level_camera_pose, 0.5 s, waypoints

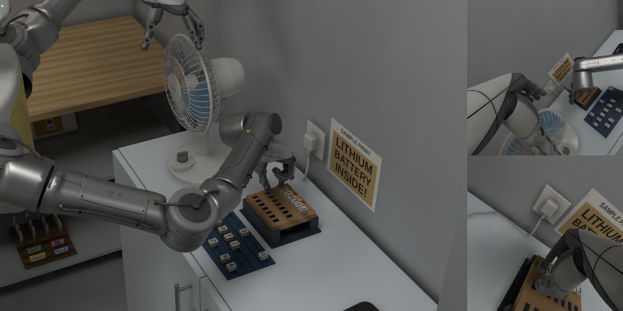R 114 1108 1525, 2 100 2, 89 -3 45, 13, tips 15 29 134, 16 70 135, 7 47 80, -11 44 71. L -137 742 1562, 0 100 0, -99 0 -16, 104, tips 9 10 133, 25 -112 135, 6 -113 135, -11 -113 131. Base. Camera 1990, 0 56 83, 100 -1 0
R529777631502600502589497545013t500500500i500500500m500500500r500500500 L466686641500600500401500484104t500500500i500500500m500500500r500500500 B500500500

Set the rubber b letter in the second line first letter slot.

R514774619500600500589500545015i500502501r500500501
